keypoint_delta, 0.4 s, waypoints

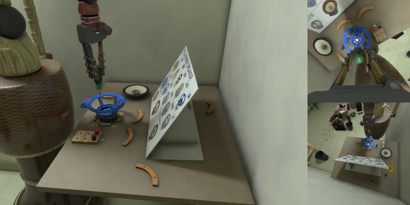R -216 326 812, 0 100 1, -58 1 -82, 31. Camera 539, 0 49 87, 100 1 0

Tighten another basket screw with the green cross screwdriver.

R500503500493500494505500507
